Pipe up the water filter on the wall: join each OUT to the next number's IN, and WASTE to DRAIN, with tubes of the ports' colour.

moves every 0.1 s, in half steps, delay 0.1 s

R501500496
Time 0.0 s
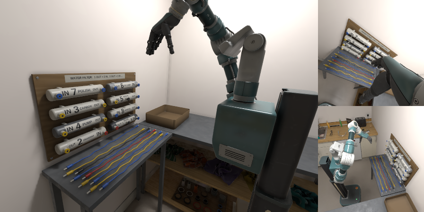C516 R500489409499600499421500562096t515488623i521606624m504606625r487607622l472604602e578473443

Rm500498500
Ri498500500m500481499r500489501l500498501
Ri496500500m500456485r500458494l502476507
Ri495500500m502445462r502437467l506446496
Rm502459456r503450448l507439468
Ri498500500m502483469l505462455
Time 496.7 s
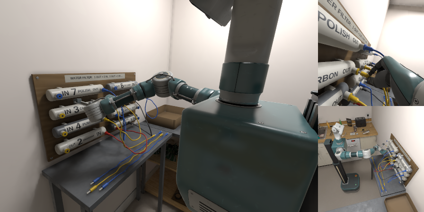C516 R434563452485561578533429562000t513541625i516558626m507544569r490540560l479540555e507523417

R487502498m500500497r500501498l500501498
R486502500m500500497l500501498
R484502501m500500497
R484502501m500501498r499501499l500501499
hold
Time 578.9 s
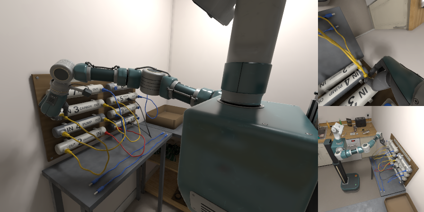C516 R398561403475564573460562432000t522535624i517553625m507545563r490543556l478542551e494520402

R496502507t498524490i504477489
R503502500t499507498i501493498
R513506499t502496501i500504501
R520510498t503495501i500505501e518494519
R534512495t503495501i499506501
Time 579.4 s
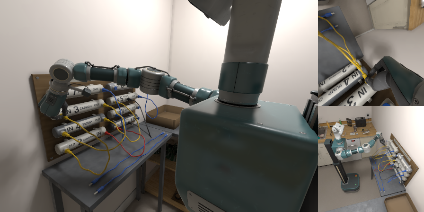C516 R397561403475563573460562432000t519537623i517550624m507545563r490543556l478542551e495519403

R543512495t504496500i499505500
R531506495t503497499i499503499
Rt501498499i500502499
R501498496t500499500i500502500
Rt497501501i500502501m500498503r500498503l500499503
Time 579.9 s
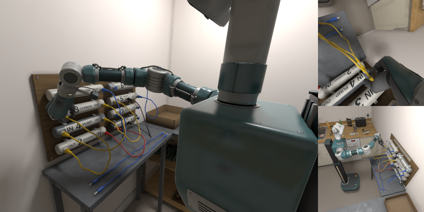C516 R404563403475563573460562433007t522530624i516559624m507545563r490543556l478542551e500517409

Rt495501501i499502501m500499503r500497504
Rt494501500m499499507r500498506l501498506
Rt495505500i500496500m499500509r500499508l501498506
Rt497505500r500500506l501499505
Rt499505500i501495500
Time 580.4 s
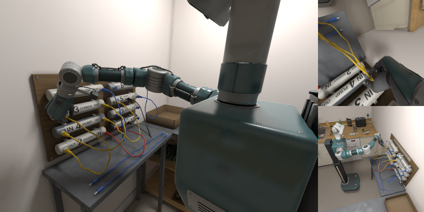C516 R404563402475564573460562432005t516532624i515561625m506543570r490540563l479539557e500517408

Rt500505500i501495500
Rt500505500i500495500
Rt500505500i500495500
Rt500500499i501494499
Rt501511497i502489497m500500499r500500499l500500499
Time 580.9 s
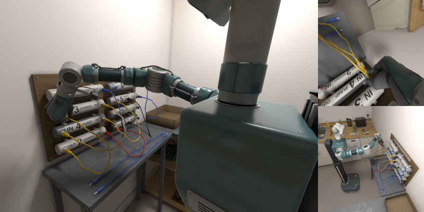C516 R404563402475564573460562432000t515536625i516555626m506544574r490540566l479539559e500517408

Rt501520493i503482493m500500497r500500497l500500497
Rt501519494i503485494l501500497
Rt501521493i503483493m500500497r500500497
R496496499t501522492i503481492m500500497r500500497l501501498
R494496497t500522491i501480491m500500497l500500498
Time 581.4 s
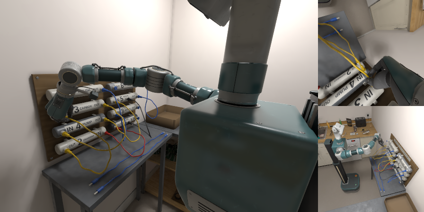C516 R404562402475564573460562432000t517538625i519553626m506544571r490540563l479539557e499517408

R494498500t500525490i501477489m500500497r500500497l500500498
R493500501t501527488i502475487m500500497r500500497l500500498
Rt502530487i504472486m500500497l500501498
Rt502531486i504471485m500500497r500501497l500501498
Ri505472485m500500497l500501498
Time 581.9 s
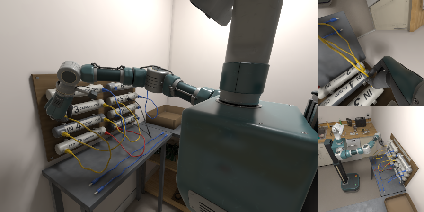C516 R404562402475564573460562432000t516538625i517552626m506544566r490540559l479540553e499518407

Ri505472485m500501498
R491500503r499501499l500501499
R490500504
R487500507r499502499
R484502507
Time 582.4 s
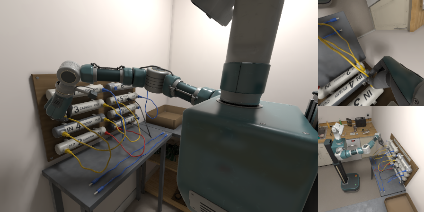C516 R403562402476564573460562432000t516538625i517551626m506545563r490542556l478542551e498518407

R483502508
R481502510
hold
R483502511
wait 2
R483500514
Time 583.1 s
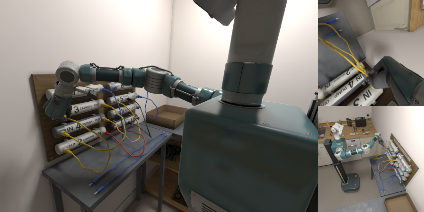C516 R403562402476564573460562432000t516538625i517551625m506545563r490543556l478542551e497518406

hold
R481502512
R481504512
R480506514
R478506515
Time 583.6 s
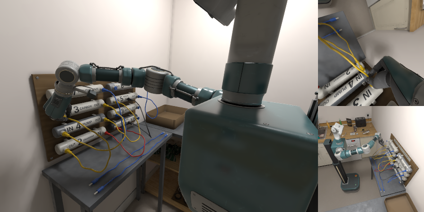C516 R403562402476564573460562432000t516538625i518551625m506545563r490543556l478542551e497519405

R480504517
hold
hold
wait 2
R489504508t502527488i504476488r500500501
R494502506t500513494i501491495m500499504r501498503l501498502
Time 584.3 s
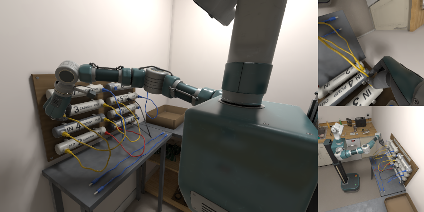C516 R402562403476564573460562432000t516538625i517551625m506545563r490543556l478542551e497519405

R497502503t499496498i498508499m500500506r500499505l500499505
R500500500t499490499i498514500m500498508r500499505l500498505
R507492490t499489500i498515500m500500504r500499504
R520484478500502500500m500500502r500500502l500500502
R533472468499508501500t500498500i500503500m500500502r500500502l501500502
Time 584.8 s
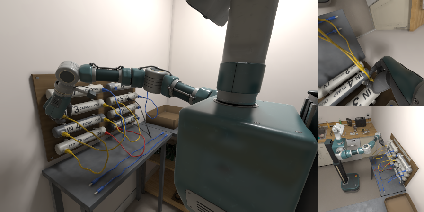C516 R402562402475564573460562432011t515529624i515565625m506543571r490541562l478539556e498518407

R540466470497516503500m500500502r500500502e518470507
R549464478496524504500i500498500m500500502r500500502l501500502
R555466491494530506500m500500502r500500502
R565470504494534508500
R577476517494538508500t500500501r500499501
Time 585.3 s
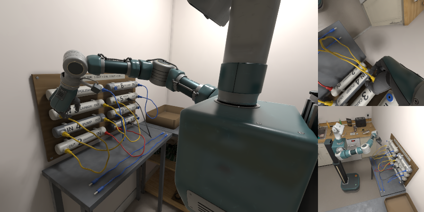C516 R415553397487566574445557440012t515528624i515566625m506543574r490541565l479539559e504510410

R587484533496538507500
R591494546497536508500e570488549
R592504556498532510500e577494551
R591512560498530507500e580504551
R588518563500526506500e581512547
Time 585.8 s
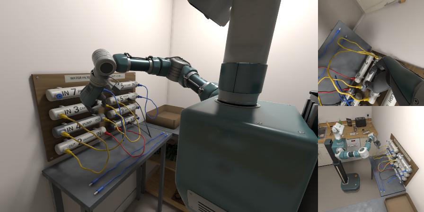C516 R440551408505568573423549459012t515528625i515565625m506543574r490540566l479539559e522506423

R584522564501524507500e583516543
R581526567501522507500e588522540
R581528569501522507500e588526534
R579530571503520506500e589530529
R578532569503520506500e586532523
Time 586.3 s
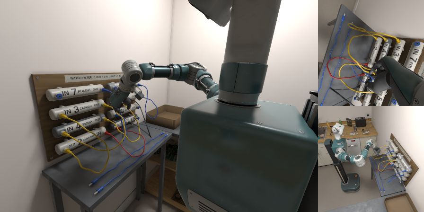C516 R463558427515568572413544477012t515528625i515565625m506543574r490540566l479539559e545511434

R575534569503520506500e587536519
R574534571501520507500e586536512
R574538571501520507500e590540507
R572540572503520509500e590540502
R571542573503520509500e581536494
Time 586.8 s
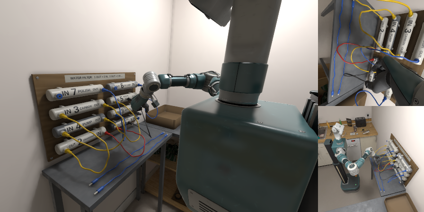C516 R484568446524568569408538494012t515528625i515565625m506543574r490540566l479539559e569520438

R568542573503520509500
R565546573504520510500
R562552573504522510500
R558554575504522513500
R555558575504522513500
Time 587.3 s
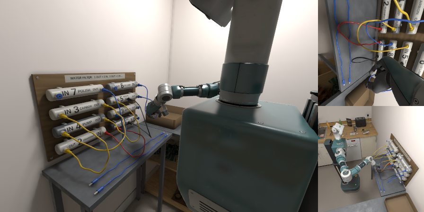C516 R502581467531569565405530514011t515528625i515565625m506543574r490540566l479539559e589530435

R552562575504524516500
R548566573505526517500
R543568570505526517500
R536568566507524519500
R526564556507522519500e493510504
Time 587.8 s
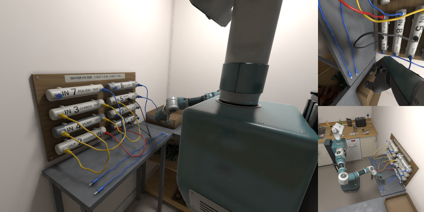C516 R516599487536571561408515536011t515528625i515565625m506543574r490540566l479539559e598537432

R520558544505520514500e484506507
R511548528505516511500
R505540514504510507500
R503522503503506503500
hold
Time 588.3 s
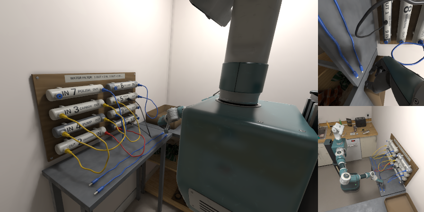C516 R520613496537572559413504550011t515528625i515565625m506543574r490540566l479539559e595539433

R500498497
hold
R500500497
R500516497501498501500
R501536499503498503500
R501548499503498503500
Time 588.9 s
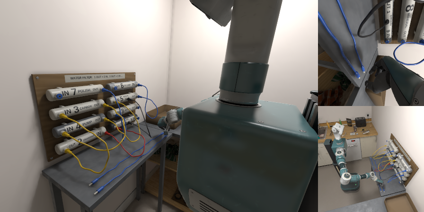C516 R520616496536572559413503550011t515528625i515565625m506543574r490540566l479539559e594540434

R500550497501498504500
R500542497
R500530497
R500514497
hold
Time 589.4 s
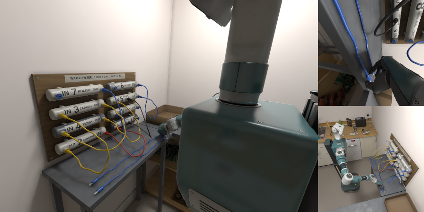C516 R520627496534572560413500549011t515528625i515565625m506543574r490540566l479539559e590544435

Ri500500501
hold
Rt500504500i500499501
Rt500506500i501494500
Rt500506500i501494500
Ri501492500
Rt500501499i501492499
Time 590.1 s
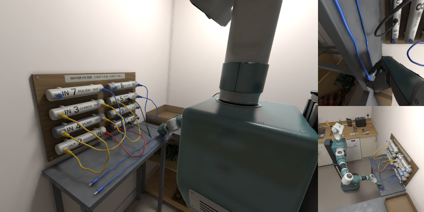C516 R520627496534572560413500549007t515531625i515562626m506543574r490540566l479539559e590544435

Ri501491499
Rt500505499
Rt500509498i501492497m500500499r500500499
Rt501514497i502489496m500500497r500500497l500500497
Rt501515496i502487495
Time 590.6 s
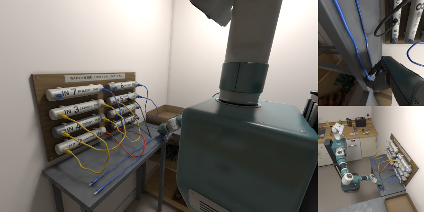C516 R520627496534572560413500549003t515532625i516557627m506543574r490540566l479539559e590544435

Rm500500497r500500497
Rt501513496m500500497r500500497l501501498
Rt502512496m500500497l501501498
Rm500500497r500500497l501501498
Rm500500497l500500498
Rm500500497r500501497l500500498
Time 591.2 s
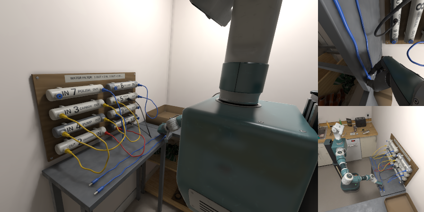C516 R520627496534572560413500549002t515534625i516557626m506544569r490540560l479540555e590544435

hold
Rm500500497r500501498l500501498
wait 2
Rm500501498r499501499
R501500499
R501496499t501511497i502488496r500501499
R503494497r500502499
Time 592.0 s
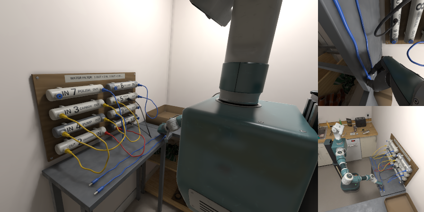C516 R520627496534572560413500549002t515534625i516557626m506545563r490542556l478541551e590544435

Rt502509497i502490496
R500494497t501506498i501493497m500500501r500500501
Rt501505499i501494498m500500503r500499502l500499502
Rm500499504r500499503
Rt501506499l501499502
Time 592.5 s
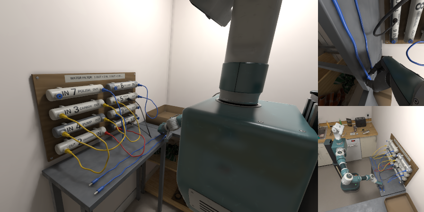C516 R520626496534572560413501549004t515533625i516557626m506545564r490542557l478541552e591544435

Rm500499502r500499502l501500502
hold
hold
hold
R501484496t501510497i502490497
R503468494500498500500t501514496i502486495m500501499r500501499l500500499
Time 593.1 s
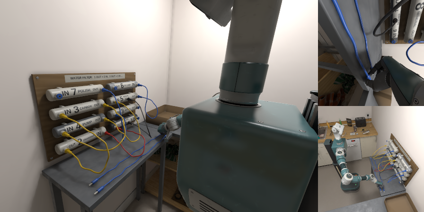C516 R520626496534572560413501549003t516533625i516557626m507543567r490541560l479541555e590544435

R506452492499492499500m500501498r500501498l500500498
R509442486497484497500t501514496i502486495m500500497r500501497
R506430475496476496500m500500497l500501498
R504420463496470496500m500501498r499501498
R498410452497466497500
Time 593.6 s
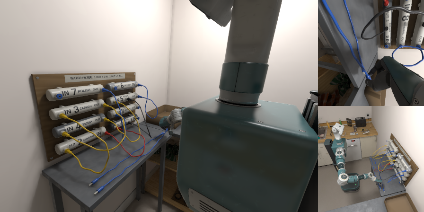C516 R521611493527573563407504536002t516533625i516557626m507544564r490542557l478541552e600540431

R494404445499466496500t502517495i503483494l500500499
R488404445499466493500t502519493i504481492
R481404446499468493500t502522492i504478491
R476406449499468493500t503524490i503475488
R471406450499468490500t504526489i501473486m500500499
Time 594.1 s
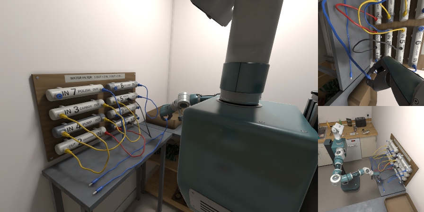C516 R517586479511573567401509507001t514535624i519557626m507545563r489543556l478541551e613538423

R466406450499468490500t505527489i504472486
R459406451499468490500
R454410455500466489500t505524491i505476489
R447414459500466489500t505526489i505474487e454474525
R438418465500466489500t504519493i504481492e444462529
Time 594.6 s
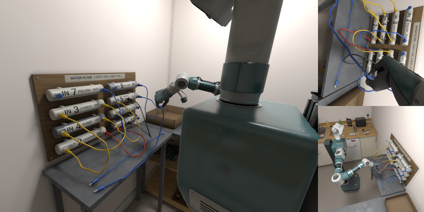C516 R506562467497573568405518476002t516534625i516556626m507545562r489543556l478541551e609535426

R431424472502466487500t502513496i502487495l500501500
R423434480503464486500
R415446487502464484500i496485494
R410456495502466484500t503513496i501485495l501500500
R404466504502466484500t502513496i502486495
